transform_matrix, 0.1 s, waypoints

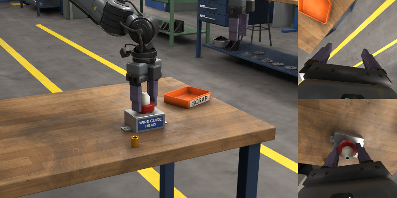R 330 -338 67, 0 0 -100, 23 97 0, 55. L 453 98 202, 0 0 -100, 0 100 0, 94. Base. Camera 922 -1458 491, -44 85 -31, 89 46 0
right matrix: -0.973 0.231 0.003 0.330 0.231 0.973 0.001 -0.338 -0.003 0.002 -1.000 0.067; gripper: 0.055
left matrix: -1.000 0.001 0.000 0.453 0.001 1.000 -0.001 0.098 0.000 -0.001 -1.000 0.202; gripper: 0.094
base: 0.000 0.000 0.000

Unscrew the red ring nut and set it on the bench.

right matrix: -0.753 -0.658 0.001 0.330 -0.658 0.753 0.003 -0.338 -0.002 0.002 -1.000 0.067; gripper: 0.045
left matrix: -1.000 0.000 0.000 0.453 0.000 1.000 0.000 0.098 0.000 0.000 -1.000 0.202
